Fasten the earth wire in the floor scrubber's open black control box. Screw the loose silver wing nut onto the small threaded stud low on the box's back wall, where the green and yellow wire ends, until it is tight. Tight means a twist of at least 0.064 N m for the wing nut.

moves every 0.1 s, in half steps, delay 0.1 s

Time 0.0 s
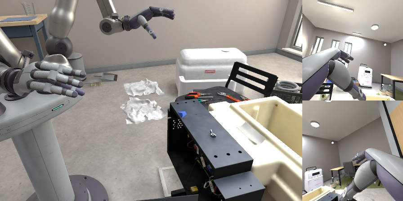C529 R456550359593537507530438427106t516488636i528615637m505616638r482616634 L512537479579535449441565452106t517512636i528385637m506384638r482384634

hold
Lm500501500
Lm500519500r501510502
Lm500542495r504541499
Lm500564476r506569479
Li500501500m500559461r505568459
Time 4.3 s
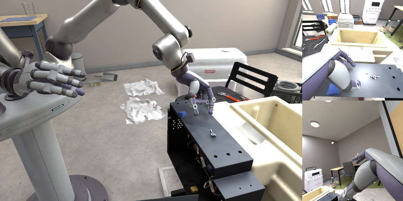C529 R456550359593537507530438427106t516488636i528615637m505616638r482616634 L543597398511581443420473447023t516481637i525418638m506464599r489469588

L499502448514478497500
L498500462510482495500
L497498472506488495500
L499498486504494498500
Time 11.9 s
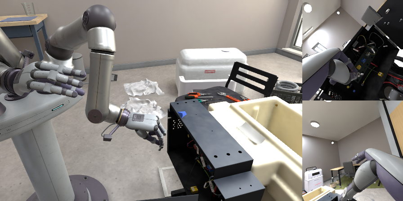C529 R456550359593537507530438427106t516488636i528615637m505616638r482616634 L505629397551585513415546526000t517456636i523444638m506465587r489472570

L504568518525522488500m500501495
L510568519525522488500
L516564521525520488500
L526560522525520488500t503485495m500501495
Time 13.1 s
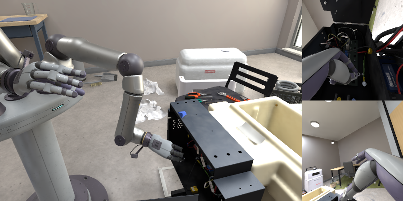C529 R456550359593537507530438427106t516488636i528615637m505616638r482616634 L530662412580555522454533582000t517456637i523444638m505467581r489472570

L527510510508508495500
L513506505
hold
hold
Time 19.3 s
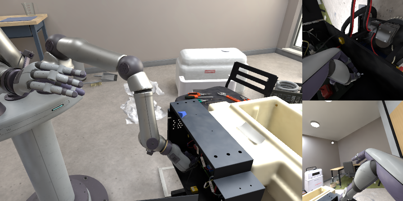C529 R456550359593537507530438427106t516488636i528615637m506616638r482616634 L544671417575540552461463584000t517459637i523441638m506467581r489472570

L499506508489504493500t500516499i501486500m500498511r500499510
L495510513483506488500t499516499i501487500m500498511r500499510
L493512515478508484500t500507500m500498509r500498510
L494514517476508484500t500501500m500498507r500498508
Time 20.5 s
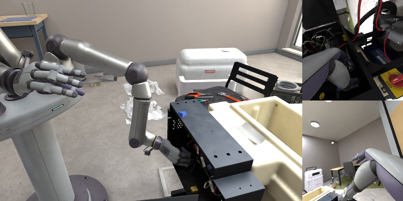C529 R456550359593537507530438427106t516488636i528615637m505616638r482616634 L541675427588536531467500594013t517473636i525424638m505464598r489469588

L497476512
L502472504i500502500
L503474494
L505478485i500501500
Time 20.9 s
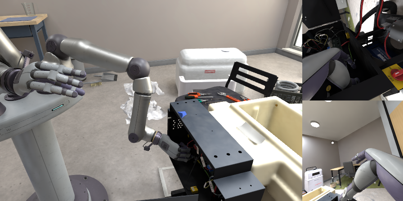C529 R456550359593537507530438427106t516488636i528615637m505616638r482616634 L540670429588536531467500594012t517473636i525425638m506464598r489469588

L506484477
L508492475i500499500
L508500473i500498500
L506512475
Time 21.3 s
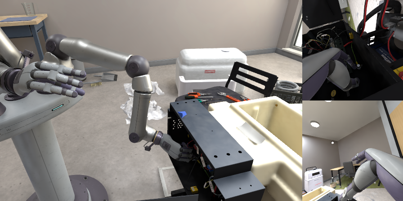C529 R456550359593537507530438427106t516488636i528615637m505616638r482616634 L542668424588536531467500594011t517473636i524427638m506464598r489469588

L502520482i500497500
L501526490
L500528496i500497500
L499528506
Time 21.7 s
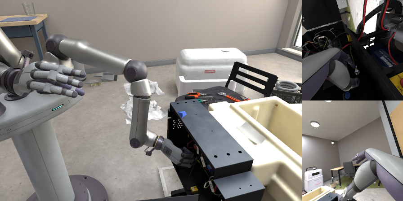C529 R456550359593537507530438427106t516488636i528615637m505616638r482616634 L543672421588536531466500594012t517473636i525425638m506464598r489469588

L498522516
L494516523
L492508527i500502500
L494496527i500502501
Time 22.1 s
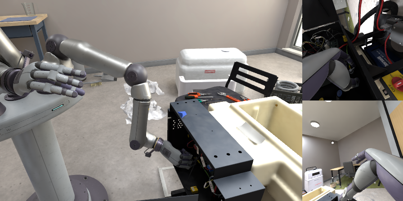C529 R456550359593537507530438427106t516488636i528615637m506616638r482616634 L542676424588536531467500594014t517473636i525422638m506464598r489469588

L496486524i500503500
L498480518i500503500
L497476512i500504500
L500472502
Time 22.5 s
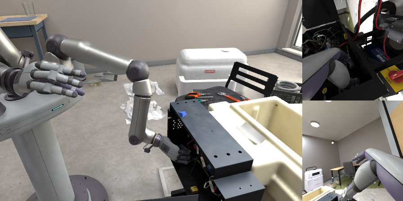C529 R456550359593537507530438427106t516488636i528615637m505616638r482616634 L541673429588536531467500594013t517473636i525424639m506464598r489469588

L503474492i500502500
L506478483
L506484477
L508494475i500498500
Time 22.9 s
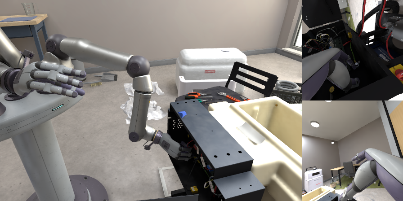C529 R456550359593537507530438427106t516488636i528615637m505616638r482616634 L541668427588536531467500594011t517473636i524427638m505464598r489469588

L508502473
L506512477i500497500
L502520482i500496500
L501526490
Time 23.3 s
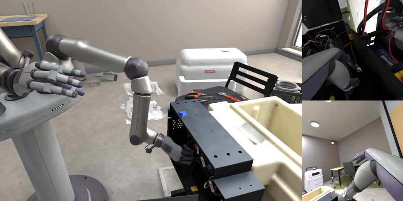C529 R456550359593537507530438427106t516488636i528615637m505616638r482616634 L543669422588536531466500594011t517473636i524427638m505464598r489469588

L500526498i500497500
L498518502
hold
hold
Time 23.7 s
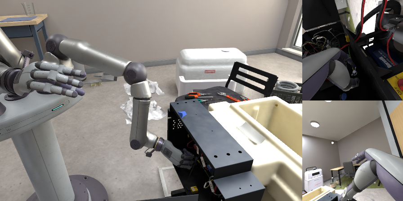C529 R456550359593537507530438427106t516488636i528615637m505616638r482616634 L543673421588536531467500594013t517473636i525423638m506464598r489469588

hold
L500502502i500501500
L500506504
L501510506i500502500
L499510506
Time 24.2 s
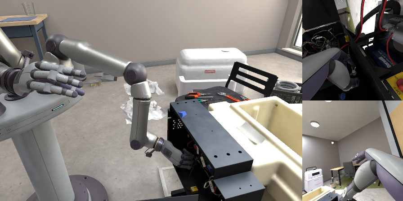C529 R456550359593537507530438427106t516488636i528615637m506616638r482616634 L543674422588536531467500594013t517473636i525423638m506464598r489469588

L499508508i500502500
L499504508i500502500
L499504510i500503500
L497504510
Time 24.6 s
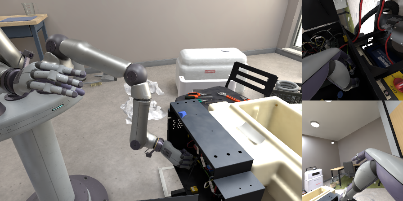C529 R456550359593537507530438427106t516488636i528615637m506616638r482616634 L542676423588536531467500594014t517473636i525422639m506464598r489469588

L497504512i500505499
L497502512
L497500514i499508498
L497498514i499510498
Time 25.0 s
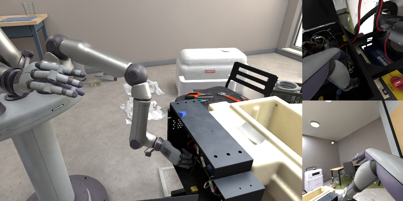C529 R456550359593537507530438427106t516488636i528615637m505616638r482616634 L542676425588536531467500594015t517473636i525419639m506464598r489469588

L499498514i499512498
L499496514i499514497
L497492514i499516497
L502502500i498518496
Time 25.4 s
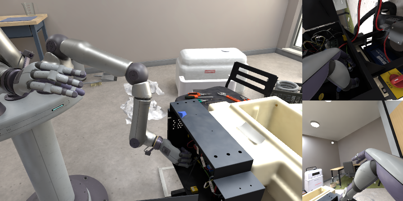C529 R456550359593537507530438427106t516488636i528615637m505616638r482616634 L541676426588536530467500595017t517473636i525416639m505464598r489469588

L504506498i498521496
Li498520495
Li498518496
Li498519495
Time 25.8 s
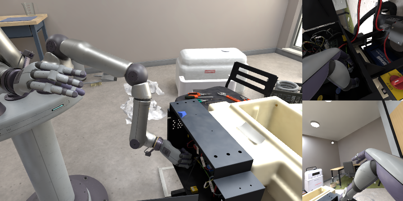C529 R456550359593537507530438427106t516488636i528615637m505616638r482616634 L542677425588536531467500594014t517473636i525421638m506464598r489469588

hold
L501498506t500507501i499510497
L504498496t500513500i501489501
R500500500 L497502488t500517500i503472504
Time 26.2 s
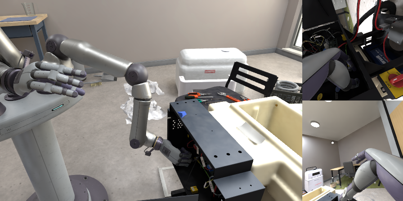C529 R456550359593537507530438427106t516488636i528615637m506616638r482616634 L542677427588536531466500594010t517477637i524435635m506464598r489469588

L485500487t500518500i503466503
L476488480t500514500i504462501
L466476475i502482499
L459464466i500496500
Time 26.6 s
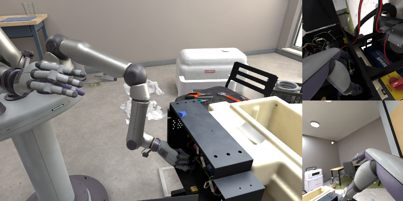C529 R456550359593537507530438427106t516488636i528615637m505616638r482616634 L537676423588536531467500594049t516497637i527398638m505464598r489469588

R500500500 L450458461i500503501
L440456461i500504501
L435458466
L429462473
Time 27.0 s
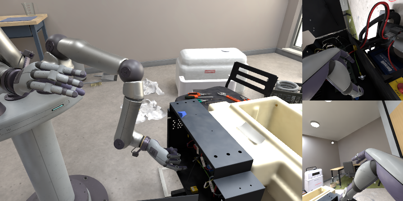C529 R456550359593537507530438427106t516488636i528615637m506616638r482616634 L526666415588536531467500594051t516499637i527399638m505464598r489469588

L425466477
L432468482
L440474486
L453480488
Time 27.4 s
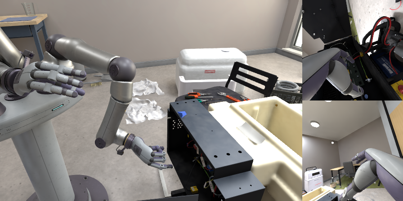C529 R456550359593537507530438427106t516488636i528615637m505616638r482616634 L510659410588536531467500594051t516499637i527399638m506464598r489469588

L465486491
L482492496
L492496497
hold
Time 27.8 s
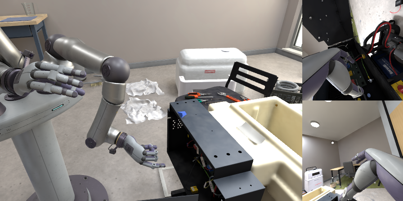C529 R456550359593537507530438427106t516488636i528615637m506616638r482616634 L504656409588536531467500594051t516499637i527399638m506464598r489469588

hold
hold
hold
hold
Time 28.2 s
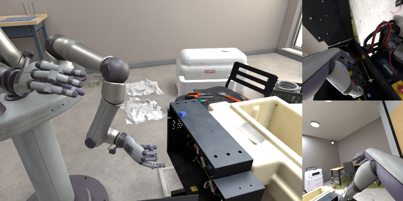C529 R456550359593537507530438427106t516488636i528615637m506616638r482616634 L503656409588536531467500594051t516499637i527399638m505464598r489469588

hold
hold
hold
hold
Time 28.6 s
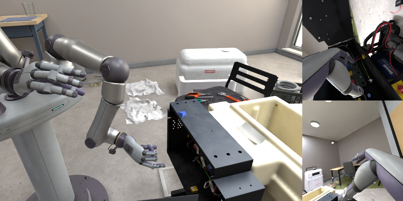C529 R456550359593537507530438427106t516488636i528615637m505616638r482616634 L503656409588536531467500594051t516499637i527399638m506464598r489469588

done
